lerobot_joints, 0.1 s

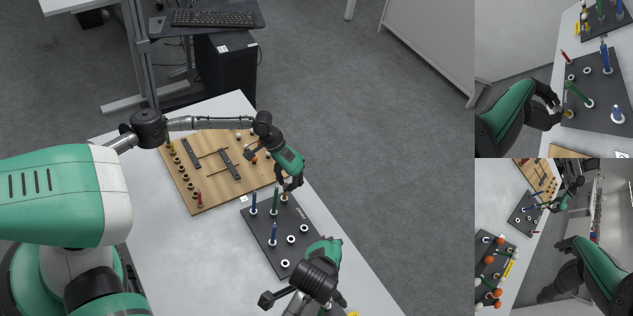R joints -1 114 39 103 121 -64 -57, 540 -309 329, 46 -27 -84, 31 94 -13, 96, tips 15 -12 123, 21 106 124, 4 106 125, -13 107 122, -28 104 102. L joints 95 27 -72 63 93 -65 -29, 676 72 100, 0 0 -100, -49 87 0, 13, tips 15 -32 124, 23 -60 125, 6 -59 125, -10 -43 56, -22 -42 51. Torso joints 150. Base. Camera 180 -571 1211, 29 56 -78, 89 -45 1
{"right_j1.pos": -1.3, "right_j2.pos": 113.9, "right_j3.pos": 39.3, "right_j4.pos": 102.7, "right_j5.pos": 121.2, "right_j6.pos": -63.7, "right_j7.pos": -56.9, "right_grip.pos": 100, "right_thumb_x.pos": 15.0, "right_thumb_y.pos": -12.0, "right_thumb_z.pos": 123.1, "right_index_x.pos": 21.1, "right_index_y.pos": 105.6, "right_index_z.pos": 124.2, "right_middle_x.pos": 4.0, "right_middle_y.pos": 106.3, "right_middle_z.pos": 125.3, "right_ring_x.pos": -12.5, "right_ring_y.pos": 106.7, "right_ring_z.pos": 121.6, "right_little_x.pos": -28.1, "right_little_y.pos": 104.4, "right_little_z.pos": 102.2, "left_j1.pos": 94.6, "left_j2.pos": 27.0, "left_j3.pos": -72.1, "left_j4.pos": 63.5, "left_j5.pos": 93.0, "left_j6.pos": -65.0, "left_j7.pos": -28.9, "left_grip.pos": 14, "left_thumb_x.pos": 15.5, "left_thumb_y.pos": -31.9, "left_thumb_z.pos": 124.1, "left_index_x.pos": 23.4, "left_index_y.pos": -60.5, "left_index_z.pos": 124.5, "left_middle_x.pos": 5.9, "left_middle_y.pos": -59.3, "left_middle_z.pos": 125.1, "left_ring_x.pos": -10.0, "left_ring_y.pos": -42.8, "left_ring_z.pos": 55.6, "left_little_x.pos": -21.6, "left_little_y.pos": -41.5, "left_little_z.pos": 50.6, "t1.pos": 150.4, "forward.pos": 0.0, "left.pos": 0.0, "turn_left.pos": 0.0}

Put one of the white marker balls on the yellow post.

{"right_j1.pos": -1.4, "right_j2.pos": 113.9, "right_j3.pos": 39.3, "right_j4.pos": 102.7, "right_j5.pos": 121.2, "right_j6.pos": -63.7, "right_j7.pos": -56.9, "right_grip.pos": 100, "right_thumb_x.pos": 14.9, "right_thumb_y.pos": -12.0, "right_thumb_z.pos": 123.1, "right_index_x.pos": 21.1, "right_index_y.pos": 105.6, "right_index_z.pos": 124.3, "right_middle_x.pos": 3.9, "right_middle_y.pos": 106.3, "right_middle_z.pos": 125.3, "right_ring_x.pos": -12.6, "right_ring_y.pos": 106.7, "right_ring_z.pos": 121.6, "right_little_x.pos": -28.2, "right_little_y.pos": 104.3, "right_little_z.pos": 102.2, "left_j1.pos": 93.6, "left_j2.pos": 27.0, "left_j3.pos": -72.1, "left_j4.pos": 63.6, "left_j5.pos": 92.6, "left_j6.pos": -64.1, "left_j7.pos": -29.2, "left_grip.pos": 1, "left_thumb_x.pos": 14.7, "left_thumb_y.pos": -41.8, "left_thumb_z.pos": 121.3, "left_index_x.pos": 23.4, "left_index_y.pos": -58.3, "left_index_z.pos": 123.9, "left_middle_x.pos": 5.7, "left_middle_y.pos": -52.9, "left_middle_z.pos": 122.2, "left_ring_x.pos": -10.3, "left_ring_y.pos": -42.4, "left_ring_z.pos": 55.8, "left_little_x.pos": -21.0, "left_little_y.pos": -41.0, "left_little_z.pos": 51.0, "t1.pos": 150.4, "forward.pos": 0.0, "left.pos": 0.0, "turn_left.pos": 0.0}
